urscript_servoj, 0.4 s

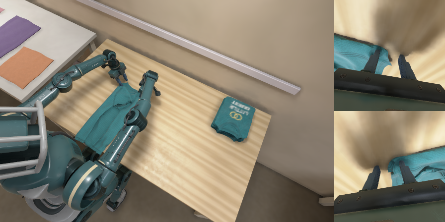R joints 92 1 -122 26 -42 75 107, 631 -64 821, -5 31 -95, -100 -1 5, 47. L joints 88 2 -114 18 -49 80 102, 642 99 817, -5 -31 -95, 100 0 -5, 46. Torso joints 298. Base. Camera 110 -490 1844, 42 20 -89, 49 -87 3
servoj([1.5977, 0.0237, -2.1219, 0.4596, -0.7363, 1.3067, 1.8695]) # right
rq_move(146) # right
servoj([1.5336, 0.0324, -1.9874, 0.3071, -0.8530, 1.3924, 1.7745]) # left
rq_move(149) # left
set_torso([0.298])
set_base([0.000, 0.000, 0.0000])

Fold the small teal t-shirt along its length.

servoj([1.5782, 0.0029, -2.1173, 0.4062, -0.7321, 1.3310, 1.8495]) # right
servoj([1.5144, 0.0029, -1.9847, 0.2420, -0.8511, 1.4125, 1.7494]) # left
